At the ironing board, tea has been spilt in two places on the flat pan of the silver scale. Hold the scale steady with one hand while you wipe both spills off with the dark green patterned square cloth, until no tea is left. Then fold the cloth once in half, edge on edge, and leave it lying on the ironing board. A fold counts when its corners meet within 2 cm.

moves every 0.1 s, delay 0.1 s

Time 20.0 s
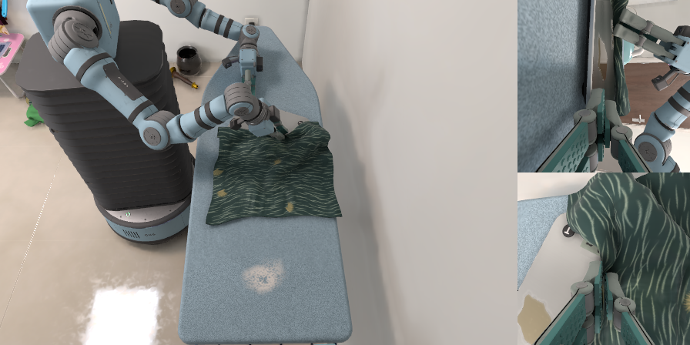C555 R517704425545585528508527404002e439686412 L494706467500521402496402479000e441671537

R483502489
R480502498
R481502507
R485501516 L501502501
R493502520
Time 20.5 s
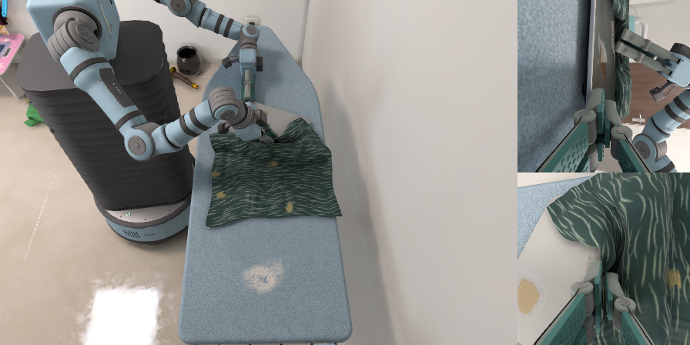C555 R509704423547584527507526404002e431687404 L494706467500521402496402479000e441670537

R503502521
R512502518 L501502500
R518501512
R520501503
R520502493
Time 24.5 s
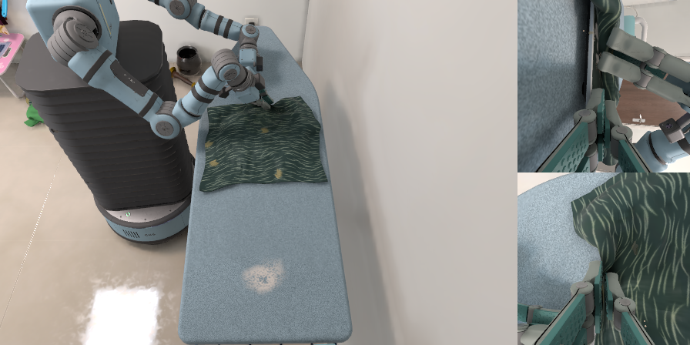C555 R508704455544585528509527404002e440697432 L494706467500521402496402479000e440672537

R499502478
R489502481 L500503500
R483502488
R480502497 L500502500
R482502506
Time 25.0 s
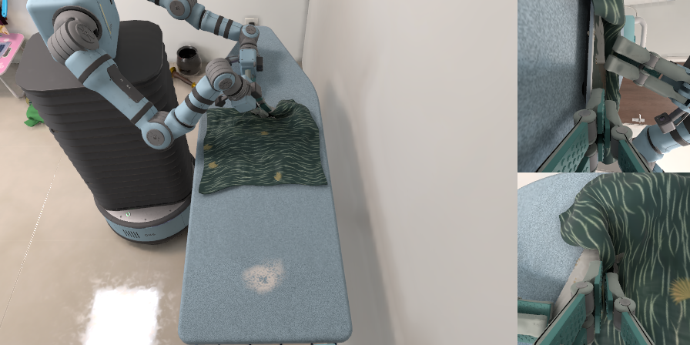C555 R505704447546584528509527404002e436696422 L494706467500521402496402479000e440673537

R486502514500500501500
R494503519
R503502521
R512502519
R519502511
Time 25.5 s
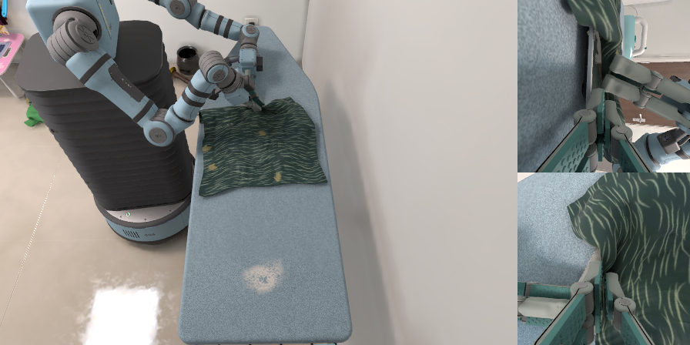C555 R501704455545585527508526404002e436699427 L494706467500521402495402479000e440672537

R521502501
R519502492
R514502484
R506501479
R497501479
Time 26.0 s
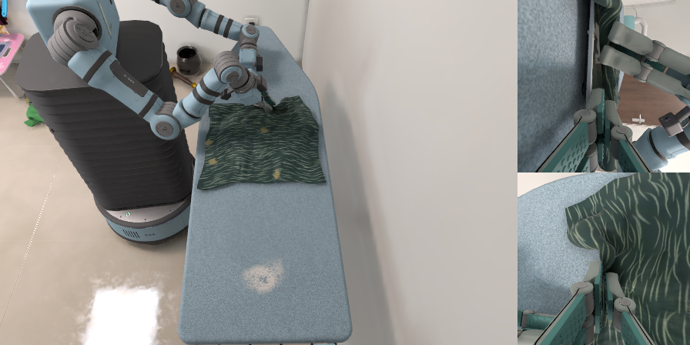C555 R509704453545585528508527404002e440696430 L494706467500521402496402479000e441671537

R488502483
R483502490 L501501500
R480502499
R482502508
R487502516
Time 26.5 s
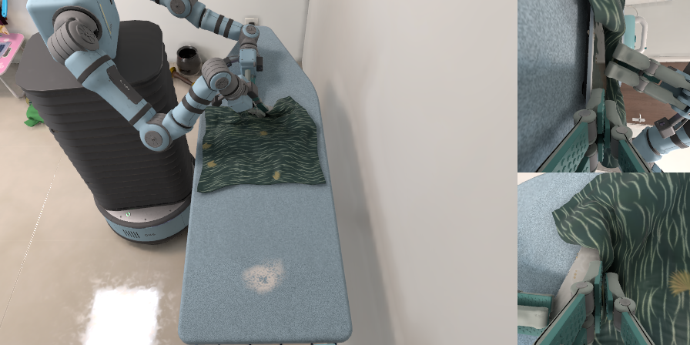C555 R503704448546584527508526404002e435697421 L494706467500521402496402479000e441671537

R495502520
R505502521 L501502500
R514502516
R519502509
R521502499
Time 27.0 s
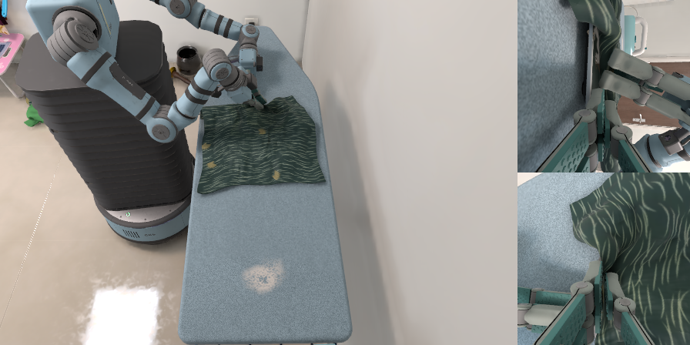C555 R503704456545585527508527404002e437699430 L494706467500521402496402479000e440672537

R520501491
R513501483
R505502479
R495502480
R487502483
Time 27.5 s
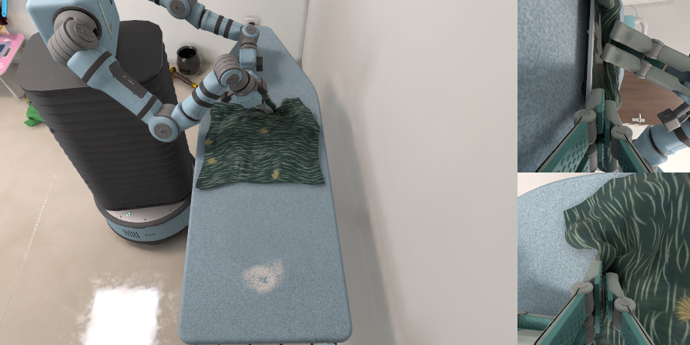C555 R509704450545585528509528404002e440696428 L494706467500521402496402479000e440672537

R486502489
hold
R497502498
hold
hold
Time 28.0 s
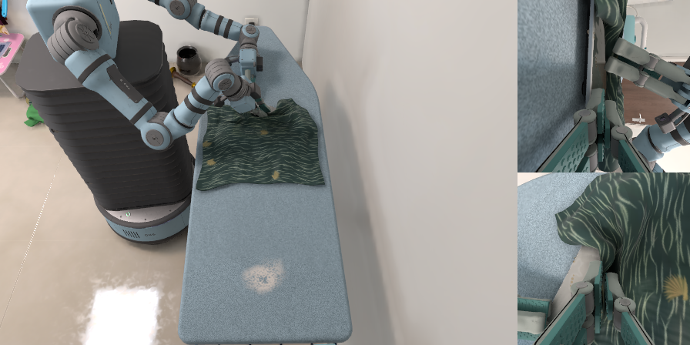C555 R505704447546585528508527404002e436696421 L494706467500521402496402479000e440672537

hold
hold
hold
hold
hold
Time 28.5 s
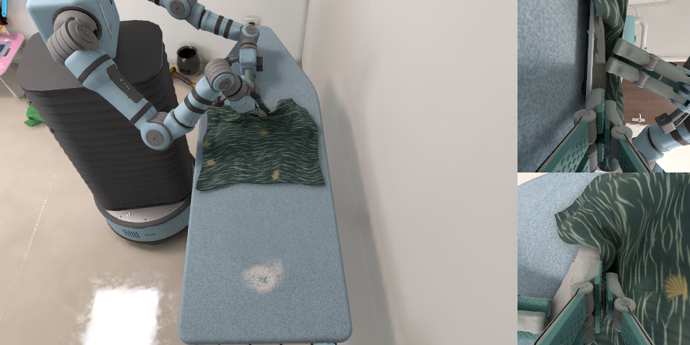C555 R505704447546585528508527404002e436696421 L494706467500521402496402479000e440672537

hold
hold
hold
hold
hold
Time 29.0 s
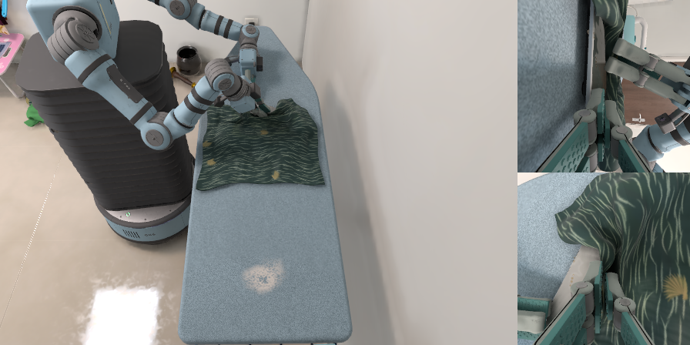C555 R505704447546585528508527404002e436696421 L494706467500521402496402479000e440672537

hold
hold
hold
R502497503503499502500
R504492508505498503500
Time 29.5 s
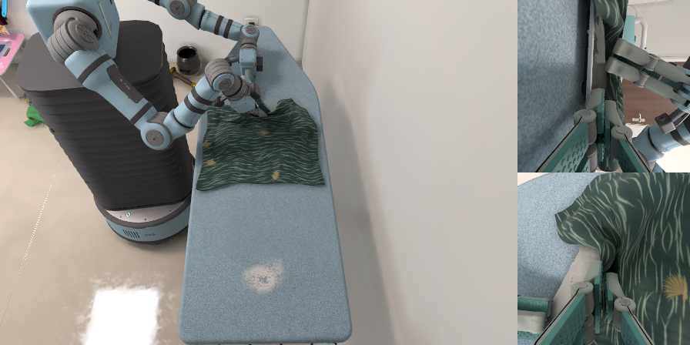C555 R505704447545585528508527404002e436696421 L494706467500521402496402479000e440672537

R508491516507498503500
R510494521507498503500
R512497525506498503500
R512499526505498503500
R509504520504499502500
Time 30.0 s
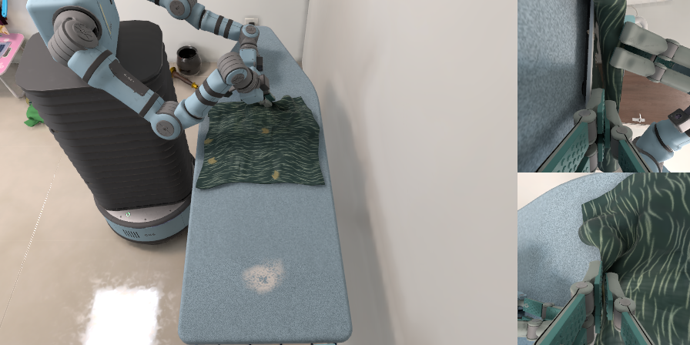C555 R509701457538584539510538408002e442693428 L494706467500521402496402479000e440673537

R506508513503500501500
R503509507
R499509503
R496506500
R493504499
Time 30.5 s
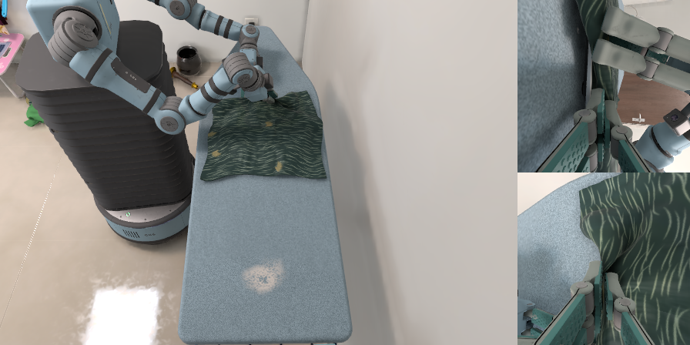C555 R511704462537583542510541409002e443694433 L494706467500521402496402479000e440673537

R491503499
R490503498
R491504496
R492504493500499502500
R493504490
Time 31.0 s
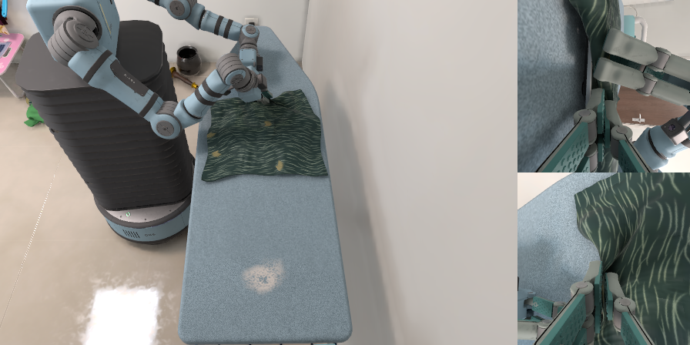C555 R507704461538583542510541409002e440696431 L494706467500521402496402479000e440673537

R494504488
R497503487500500501500
R500503485
R504504483
R506504483
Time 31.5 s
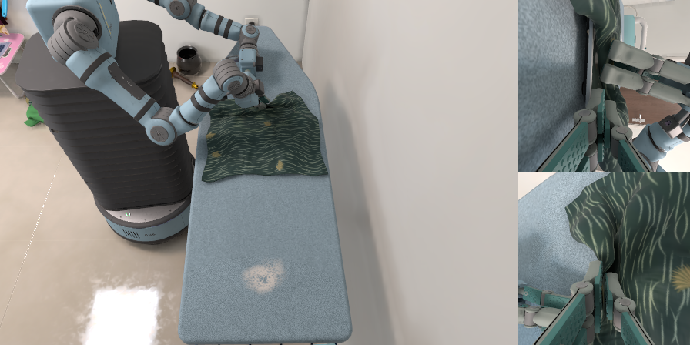C555 R505704455536583543511542410002e438695424 L494706467500521402496402479000e440673537

R507504484
R507503485 L501503500
R505503490
hold
hold
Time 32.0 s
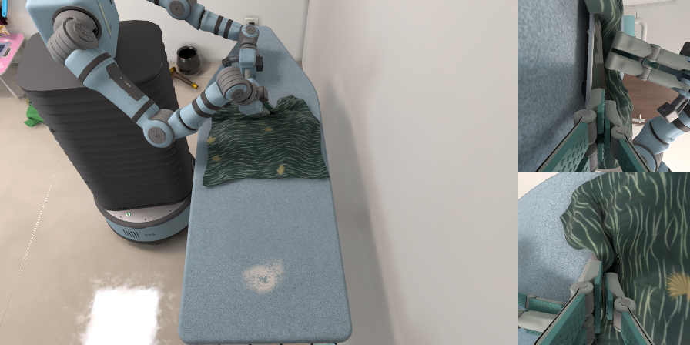C555 R507704449536583542510542410002e439692420 L494706467500521402496402479000e440673537

L501502500
hold
R501504498500500501518
R501503498
R501502499500500500532
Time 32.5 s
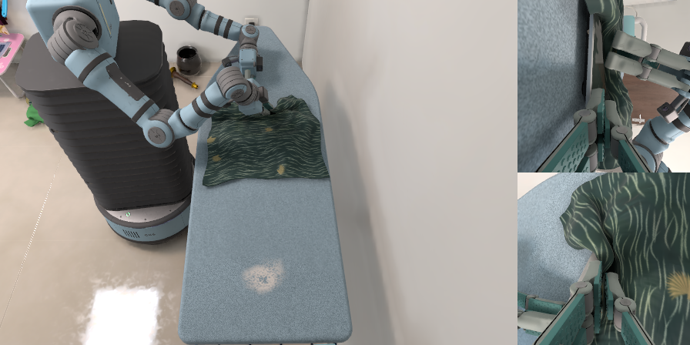C555 R507704449536583542510542410005e439692420 L494706467500521402496402479000e440673537

R501502499
R501502499
R501494497
R501484496
R501479493499501500500 Le500496500
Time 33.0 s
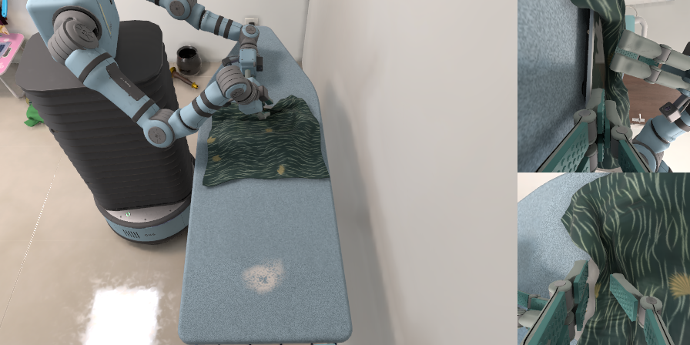C555 R507702449536583542510542410032e439692420 L494706467500521402496402479000e440673537

R500478489499503500500
R499484485498508499497
R498492481496513498500
R498498477495517497500
R498501475494517497500
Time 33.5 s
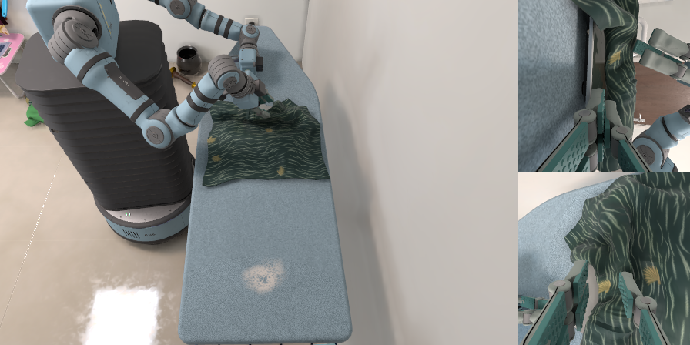C555 R507694441544584533498537407032e440688416 L494706467500521402496402479000e440672537

R498503475494517498500
R498503475494518498496
R498503475495518497500
R498502475495517497500
R499502475494517498500
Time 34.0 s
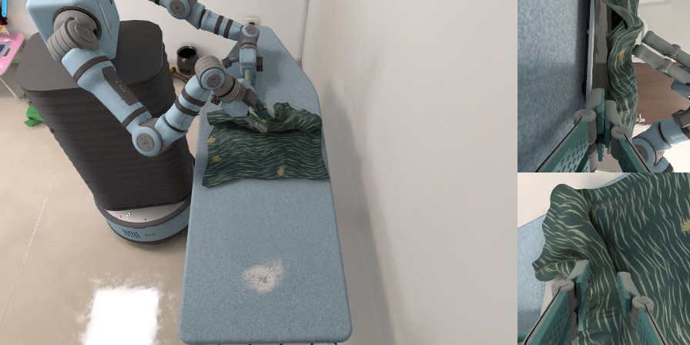C555 R506695428555583509470530409028e434690410 L494706467500521402496402479000e440672537

R499502475494517498500
R498502475494518497500
R498503475494518497496
R499504476494518498500
R499505477494517498500
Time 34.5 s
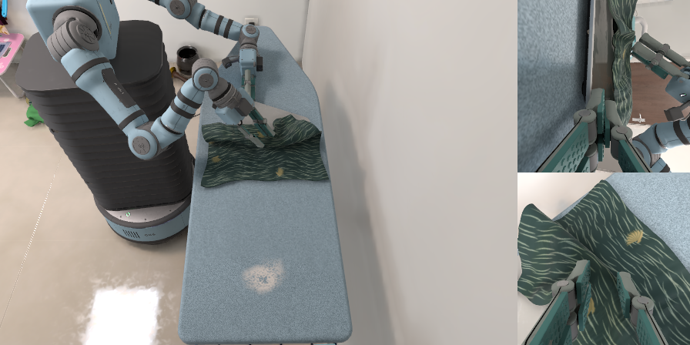C555 R505696415558579483445524420025e431692409 L494706467500521402496402479000e440672537

R499509480495514498500
R499513483496510499500
R499517486
R498521489499502500500
R499521491
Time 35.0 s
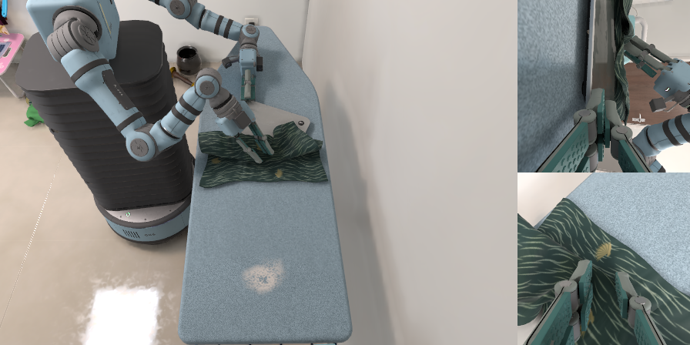C555 R504702406556577468432520430024e428695410 L494706467500521402496402479000e440672537

R499519493
R499513495 L501501500e501495500
Le501496500
L501502500
hold
